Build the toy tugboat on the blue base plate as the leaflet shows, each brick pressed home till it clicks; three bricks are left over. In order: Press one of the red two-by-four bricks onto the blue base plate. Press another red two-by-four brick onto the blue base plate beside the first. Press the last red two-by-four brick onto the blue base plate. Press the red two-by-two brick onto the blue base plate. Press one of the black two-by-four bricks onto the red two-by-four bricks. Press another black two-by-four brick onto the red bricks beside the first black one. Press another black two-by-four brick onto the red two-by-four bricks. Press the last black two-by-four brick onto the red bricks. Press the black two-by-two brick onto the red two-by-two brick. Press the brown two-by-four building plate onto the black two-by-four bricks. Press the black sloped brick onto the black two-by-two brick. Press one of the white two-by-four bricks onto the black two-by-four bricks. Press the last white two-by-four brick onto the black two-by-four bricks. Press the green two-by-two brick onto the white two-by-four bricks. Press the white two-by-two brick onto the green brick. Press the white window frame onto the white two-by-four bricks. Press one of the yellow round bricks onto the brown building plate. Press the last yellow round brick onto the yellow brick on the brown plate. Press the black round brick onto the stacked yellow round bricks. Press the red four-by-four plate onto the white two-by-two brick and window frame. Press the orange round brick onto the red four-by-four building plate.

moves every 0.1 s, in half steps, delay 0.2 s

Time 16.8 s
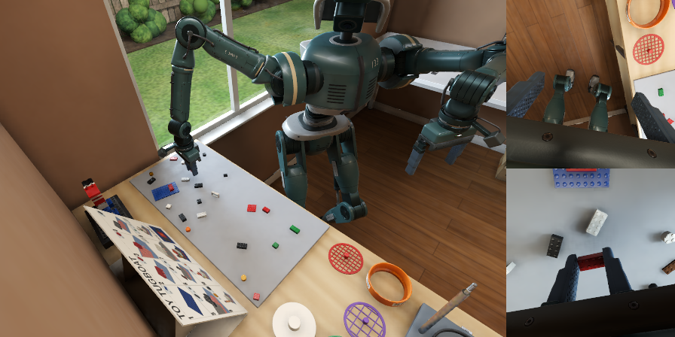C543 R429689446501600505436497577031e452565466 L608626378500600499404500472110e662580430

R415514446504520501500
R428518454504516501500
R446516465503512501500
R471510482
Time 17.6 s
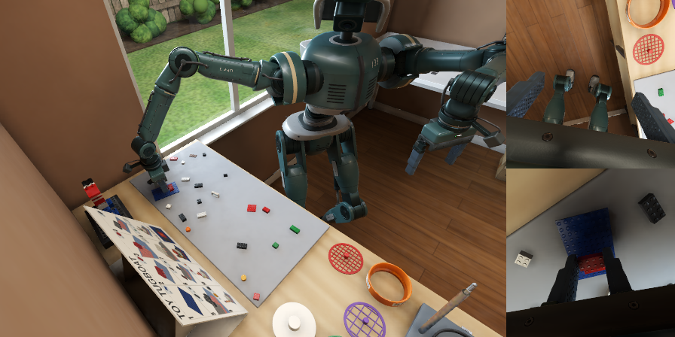C543 R406693431503600509452494587031e444583456 L608626378500600499404500472110e662580430

R501510502
R501520502
R500520500
R501512502
R503506503
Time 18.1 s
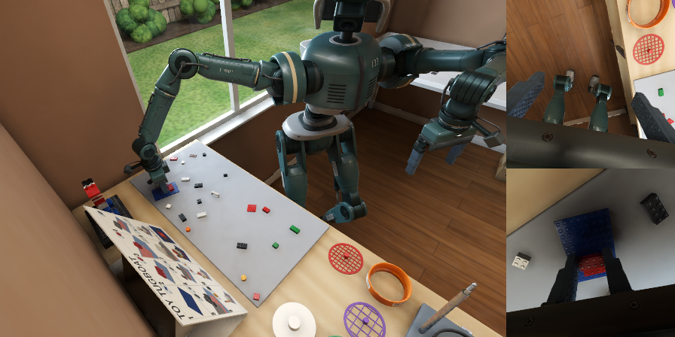C543 R406696431503600509452494587031e444585455 L608626378501600499404500472110e662580430

R506504504
R504504505
R501504504
R500504506496500501500
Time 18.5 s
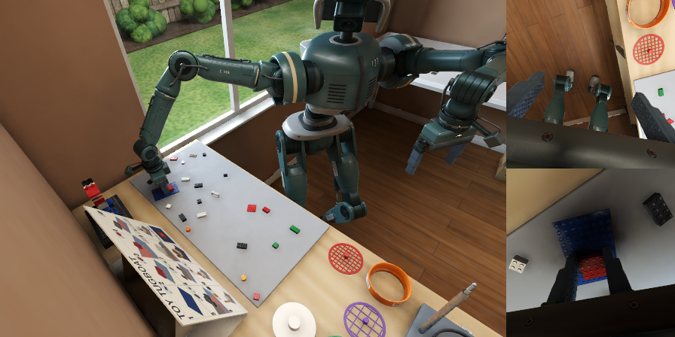C543 R406697431503600509452494587031e444585455 L608626378500600499404500472110e662580430

R500504506492500502500
R499504504489500504500
R501504502488500502510
R501504502494500502506
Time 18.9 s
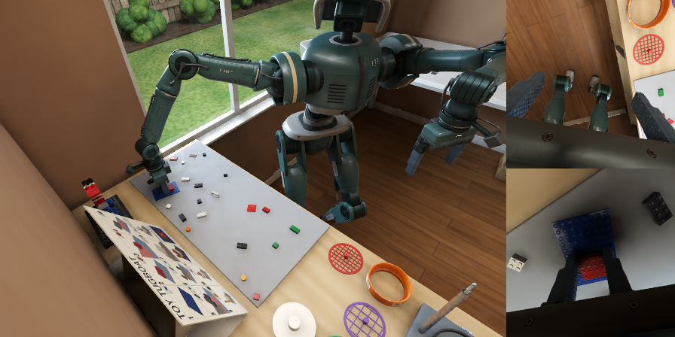C543 R406697431501600505452496588031e444584457 L608627378500600499404500472110e662580430

R500504500498500501500
hold
R500498500
R499486498
